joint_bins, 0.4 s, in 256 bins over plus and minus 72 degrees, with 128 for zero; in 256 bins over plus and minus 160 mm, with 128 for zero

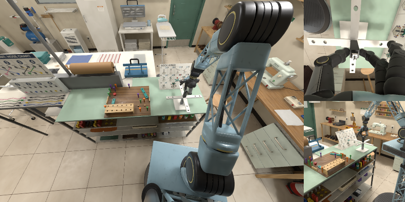R joints -2 34 -3 108 6 36 -18, 700 -1 1118, 3 3 -100, 97 22 3, 22, tips 0 -24 176, 30 97 175, 0 22 178, -30 95 176. Torso joints 706. Base. Camera 12 215 1848, 58 10 -81, 16 -99 0

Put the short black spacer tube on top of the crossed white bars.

128 126 127 128 128 131 128 52 128 123 128 128 132 126 128 133 128 128 132 126 128 128 128 128
